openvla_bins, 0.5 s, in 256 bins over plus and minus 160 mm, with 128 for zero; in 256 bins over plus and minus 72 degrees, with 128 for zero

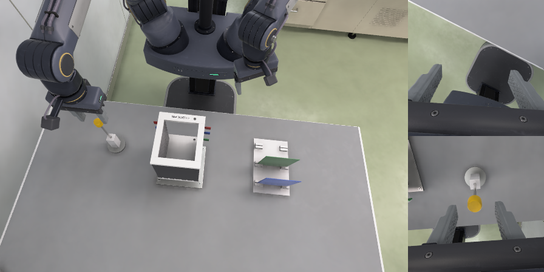R -292 -49 650, -4 38 92, -99 -10 0, 50. L 157 -157 767, 16 37 92, -96 29 5, 90. Base. Camera 1665, 4 -39 -92

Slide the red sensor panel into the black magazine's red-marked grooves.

128 128 128 128 128 128 115 131 114 139 151 108 141 254 128 128 128
